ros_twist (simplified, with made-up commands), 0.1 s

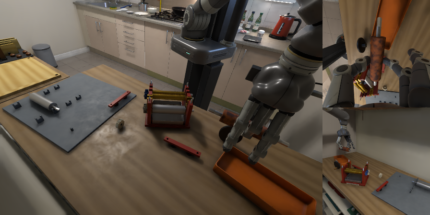R 375 581 198, -7 -11 -99, 89 43 -11, 30, tips 0 -26 175, 30 95 177, 0 27 177, -30 99 175. Base. Camera 745 682 480, -45 -62 -65, -84 54 7

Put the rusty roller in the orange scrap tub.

twist: {linear: {x: -0.054, y: 0.207, z: -0.057}, angular: {x: 0.16, y: -0.18, z: -0.42}}
gripper: {position: 0.015}
thumb: {thumb_x: 0.000, thumb_y: 0.000, thumb_z: 0.000}
index: {index_x: 0.000, index_y: 0.000, index_z: 0.000}
middle: {middle_x: 0.000, middle_y: 0.000, middle_z: 0.000}
ring: {ring_x: 0.000, ring_y: 0.000, ring_z: 0.000}
cmd_vel: {linear: {x: 0.000, y: 0.000}, angular: {z: 0.00}}
